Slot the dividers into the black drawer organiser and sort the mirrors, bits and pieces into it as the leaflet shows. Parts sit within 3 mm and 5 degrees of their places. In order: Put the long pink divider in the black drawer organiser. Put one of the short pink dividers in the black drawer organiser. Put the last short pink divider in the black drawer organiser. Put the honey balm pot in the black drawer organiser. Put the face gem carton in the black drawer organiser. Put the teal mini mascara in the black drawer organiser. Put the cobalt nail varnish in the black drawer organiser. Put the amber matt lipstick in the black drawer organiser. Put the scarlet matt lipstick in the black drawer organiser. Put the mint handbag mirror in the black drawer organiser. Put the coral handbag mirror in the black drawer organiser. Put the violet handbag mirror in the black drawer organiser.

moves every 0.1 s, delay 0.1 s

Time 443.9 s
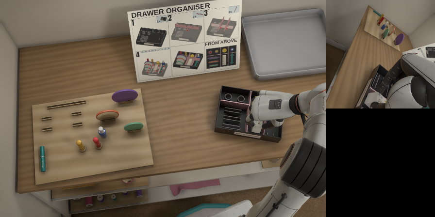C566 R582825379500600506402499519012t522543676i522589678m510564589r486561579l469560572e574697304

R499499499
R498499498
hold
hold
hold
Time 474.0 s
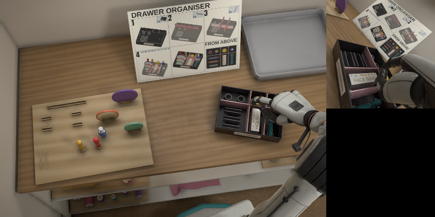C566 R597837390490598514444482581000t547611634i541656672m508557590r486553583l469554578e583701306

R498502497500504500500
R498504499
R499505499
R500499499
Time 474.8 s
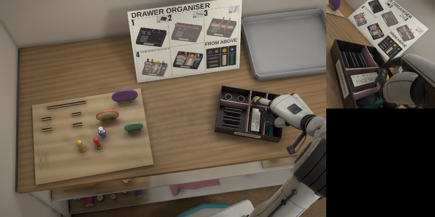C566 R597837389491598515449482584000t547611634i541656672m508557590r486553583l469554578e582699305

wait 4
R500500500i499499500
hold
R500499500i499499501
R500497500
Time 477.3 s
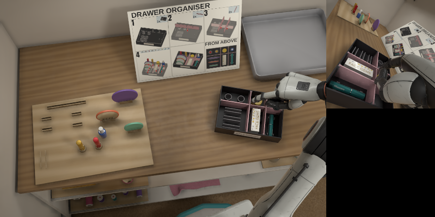C566 R604835404484599505406483530000t547611634i541656673m508557590r486553583l469554578e596721329

R500502504500494500500
R499500501
hold
hold
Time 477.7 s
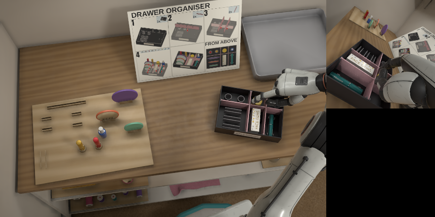C566 R604836406483599503404483522000t547611634i541656673m508557590r486553583l469554578e597723331

hold
R499500500
R499502500501500500500
R499504499
R500504499
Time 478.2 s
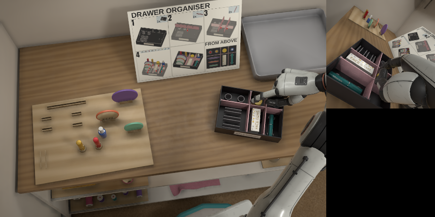C566 R604837406483598504404483522000t547611634i541656673m508557590r486553583l469554578e597724331

R499498499
Ri499499500
hold
hold
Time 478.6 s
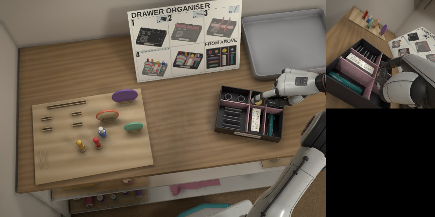C566 R604837406483598504404482522000t547611634i541656672m508557590r486553583l469554578e597724331

hold
R500499499
hold
R501500499
R502501499
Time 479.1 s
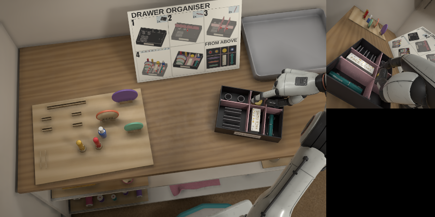C566 R604837406483598504404483522000t547611634i541656672m508557590r486553583l469554578e597724331

R502503499
R500504499
hold
hold
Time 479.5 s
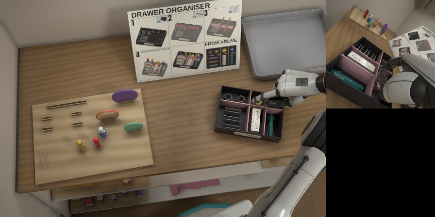C566 R605838406483598504404483522000t547611634i541656672m508557590r486553583l469554578e597725331

hold
R500500499
R501500500
hold
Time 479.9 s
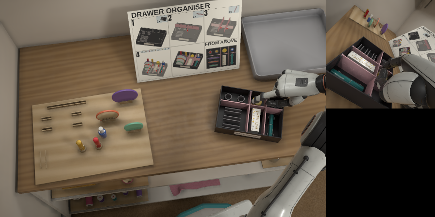C566 R605838406483598504404483522000t547611634i541657672m508557590r486553583l469554578e598725331

R501499500
Ri500499501
hold
Ri500498501
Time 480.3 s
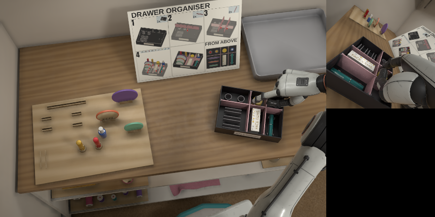C566 R605838407483598504404482522000t547611634i541657672m508557590r486553583l469554578e598725332

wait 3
R500498499
R500490499
R501481496500500499500
R505479484499503498500
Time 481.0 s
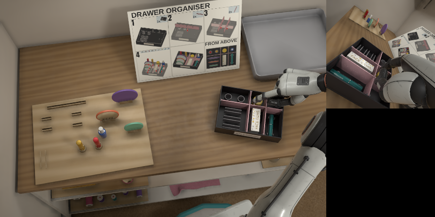C566 R606836407483598504404483522000t547611634i541655673m508557590r486553583l469554578e598725331

R509482470499506496500i500501499
R514486459499509494500
R516490452498510494500
R517496450496510494500
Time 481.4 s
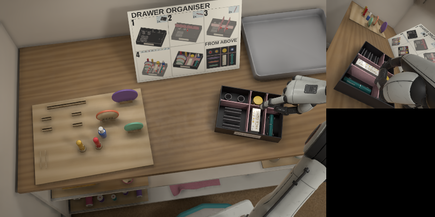C566 R612829390492600504407491534000t547611634i541656672m508557590r486553583l469554578e593710317

R516502452496510494500
R512508462497508495500
R509513473497505496500
R505516486
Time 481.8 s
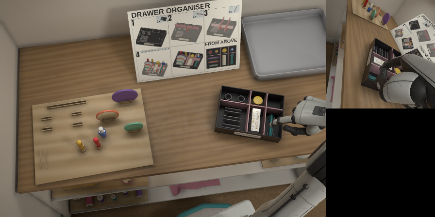C566 R618831374499600502411498545000t547611634i541656672m508557590r486553583l469554578e591704308

R501516496
R499510500499500500500
R499503500
hold
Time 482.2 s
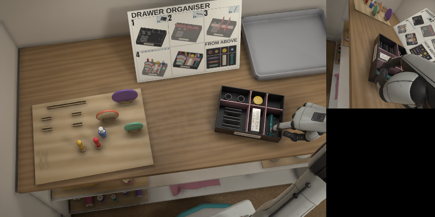C566 R619837372500600500411500546000t547611634i541656672m508557590r486553583l469554578e593705308

hold
R499500500
R499503500
R499505501
R499505500
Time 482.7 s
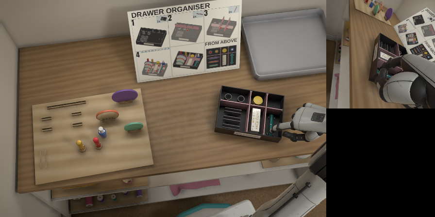C566 R619838372500600500411500546000t547611634i541656672m508557590r486553583l469554578e593706309

R499504500
R500504500
R500504500
R499503499
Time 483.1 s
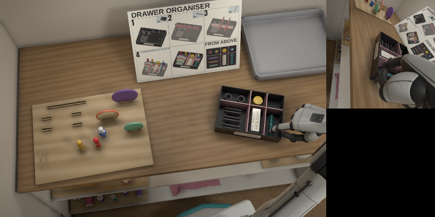C566 R619840372500600500411500546000t547611634i541656672m508557590r486553583l469554578e594707310

hold
R499500499500500499500i500499501
hold
hold
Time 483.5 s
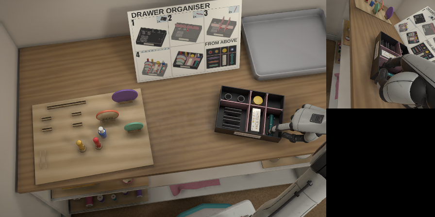C566 R619840372500600500411500547000t547611634i541657672m508557590r486553583l469554578e594707310

R500501501
R500501502
R500501502
R500501502i499499500
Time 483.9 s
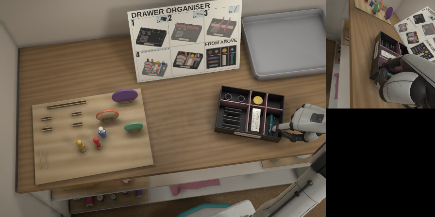C566 R619840373499600500411499546000t547611634i542656672m508557590r486553583l469554578e595707310

hold
R499500501
R499498501
R499494500i498499501
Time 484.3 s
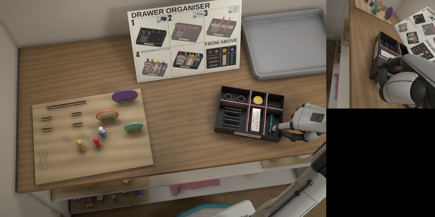C566 R619840373499600500411499546000t547611634i542656672m508557590r486553583l469554578e595708310

R499483500i498499501
R497471500i499500500
R488462500i500501500
R476460499500499500500i501501499
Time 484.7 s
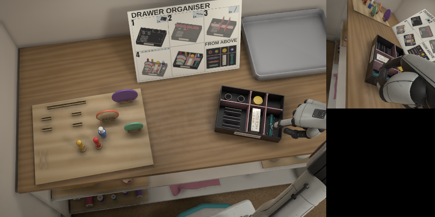C566 R618831373500600500411500546000t547611634i540655673m508557590r486553583l469554578e591704308

R463469500500498500500
R456481500499497500500
R462491500
R473496500500499501500
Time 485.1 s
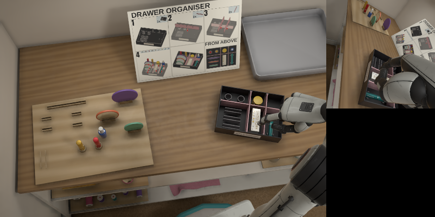C566 R602820373502600500410501544000t547611634i541656672m508557590r486553583l469554578e579697300

R487500500500499502500
hold
R500500500
hold
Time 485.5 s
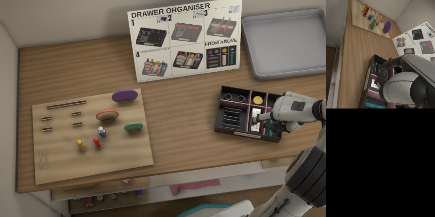C566 R598820374501600500410501543000t547611634i541656672m508557590r486553583l469554578e576696299

hold
Rt499491511i499499501m500499506
Rt496463532i497496503m500502536r500501502
Rt486411544i494491505m500536574r500501505l501500502
Rt481397530i494493504m501582576r500503508
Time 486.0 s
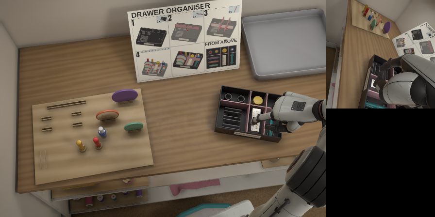C566 R597820374500600500410500543000t546599648i540655673m508554602r486553584l469554578e576696299

Rt482428511m501578546r500502507l501501505
Rt487457495m501548511l500501504
Rt493480496m501523500r500501502l500501504
Rt497487497r500501502
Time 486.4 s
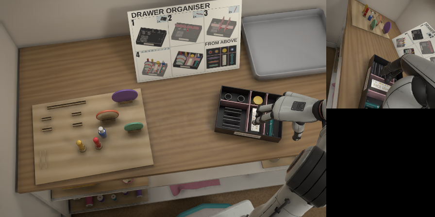C566 R598820374500600500410500543123t525498679i534648677m508636678r486556592l470554582e576696299

Rt499497500i500499501m500501500l501501502
R492498499t500511501i500491501m500489500
R481495500500499500500i500486501
R467493500500498499500t500512501i500489500m500489500
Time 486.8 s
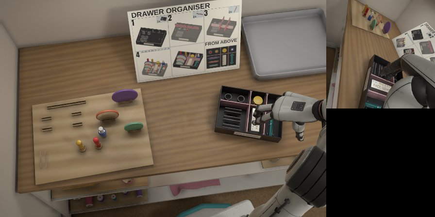C566 R595819373500600500409500543128t521491676i533641679m509639678r486557594l470555585e574695298

R455494501500497500500i500490499m500489499
R445495501501497500500i500489500m500489500
R440496501501497501500i500488500m500488500
R437497500500496501500t500502498i500487500m500488500
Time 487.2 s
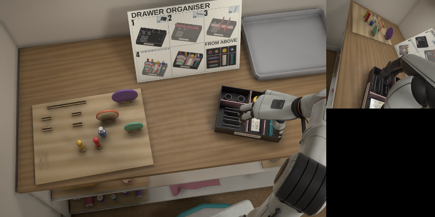C566 R575817374501600500408501539104t522501678i533626678m509626678r486557594l470555585e565692292

R436497500500496501500t500508499i500488500m500488500
R437497500501496501500t500510500i500488500m500488500
R437498500501496502500t500511500i500488500m500488500
R438499501501496502500t500512500i500488500m500488500
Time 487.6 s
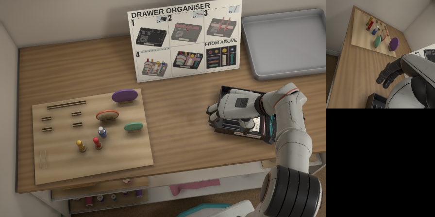C566 R551816374502600499406503534083t522508677i533612678m509612678r486557594l470555585e559691288

R437499501501497502500t500511500i500488500m500488500
R436499501501497503500t500511500i500488500m500488500
R436499500501496503500t500511500i500495500m500495500
R436499500502496502500t500512500i500495500m500495500
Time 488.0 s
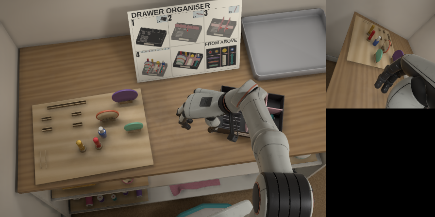C566 R520816374502600499404502528050t521523677i533595678m509594678r486557594l470555585e555691288

R437499501502497502500t500512500
R437499501501496503500t500512500
R438500501501496503500t500502499i500498499m500498499r499500499l500500499
R437501500501497503500t500504499i500496499m500497499r499500496l500500497
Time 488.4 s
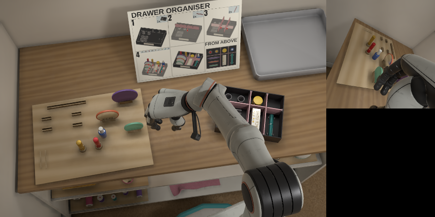C566 R496817374503600500403503523034t522536677i533592678m509591678r486557594l470555585e551692291

R438501500501497502500t500504500i501500500m500501500r499500500l501500500
R437500501501496502500t500504500i500500501m500499500r500501500l501500500
R436501501501496503500t500505499i500499500r500501497l500501497
R442502500500497503500t499500500i499500500m500501500r500500501l500500501
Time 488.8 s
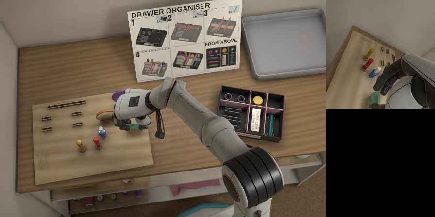C566 R468817374503600500402503517028t522541676i534590678m509590678r486557593l470555584e542694299

R449503500501497502500t500500501i500501500
R460503501501498502500r500500503l500500502
R472504500501499503500
R485503500501499503500l501500500
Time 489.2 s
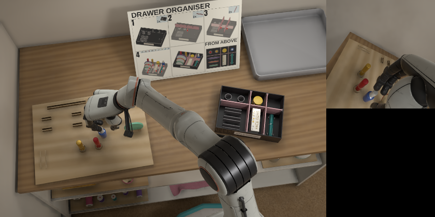C566 R445819374503600500401503513028t521542677i534590678m509591678r486557594l469555585e531699306

R495501500
hold
hold
hold
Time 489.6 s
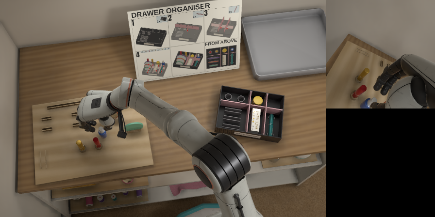C566 R441820374501600500401501512028t522542677i534591678m509591678r486557594l470556585e529700307

R501499500500500500500
R502499501
R503499500
R503499500
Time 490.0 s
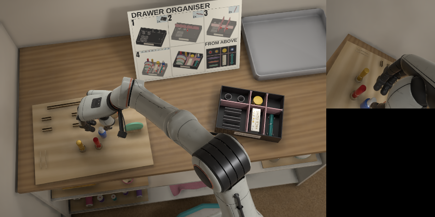C566 R441820375501600500401501512028t522542677i534591678m509591678r486557594l470556585e529701308

hold
hold
hold
R502507500
R503516501
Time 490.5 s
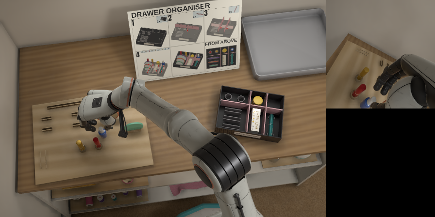C566 R441820375501600500401500512028t522542677i534591678m509591678r486557594l470556585e529700308

R503520500
R502516500
R501509499
hold
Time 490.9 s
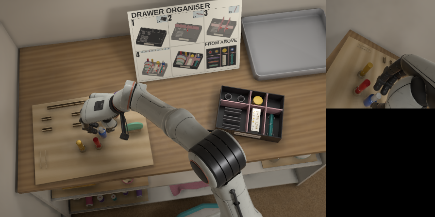C566 R442828375501600500401501512028t522542677i534591678m509591678r486557594l470556585e527703311

R501498499500500501500
hold
hold
R501499500t499502500i499498500m499498500
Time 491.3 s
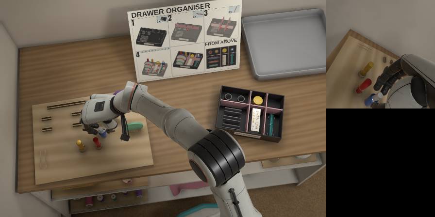C566 R442829375500600500401500512028t522542677i534591678m509591678r486557594l470556585e527703311

Rt499503500
Rt499504500
Rt500504500i499498500m499498500
Rt501504500m499498500
Rt501505499m499498500
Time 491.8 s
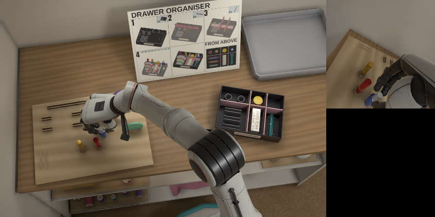C566 R442829375500600500401500512021t521546677i533588678m508589678r486557594l470556585e527703311

Rt501505499i499498500m499498500
Rt501505499m499497499
hold
Rt500503500i499498500m499497500
